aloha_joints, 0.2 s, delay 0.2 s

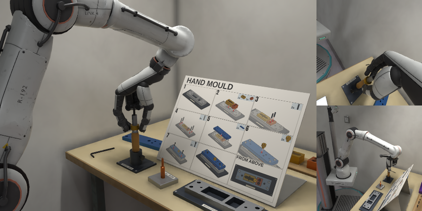R joints 20 20 89 0 106 -152, 558 -59 134, 0 0 -100, -4 100 0, 30, tips 22 41 177, 34 92 178, 9 92 178, -14 57 93, -30 56 84. Torso joints 321. Base. Camera -320 -501 466, 89 37 -26, 37 -93 -2
[0.350, 0.343, 1.556, 0.004, 1.852, -2.661, 0.22, 0.022, 0.041, 0.177, 0.034, 0.092, 0.178, 0.009, 0.092, 0.178, -0.014, 0.057, 0.093, -0.030, 0.056, 0.084, 0.321, 0.000, 0.000, 0.000]

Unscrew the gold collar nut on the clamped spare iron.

[0.391, 0.130, 1.831, 0.317, 1.370, -2.081, 0.22, 0.022, 0.041, 0.176, 0.034, 0.092, 0.178, 0.009, 0.091, 0.178, -0.014, 0.058, 0.093, -0.031, 0.056, 0.084, 0.321, 0.000, 0.000, 0.000]
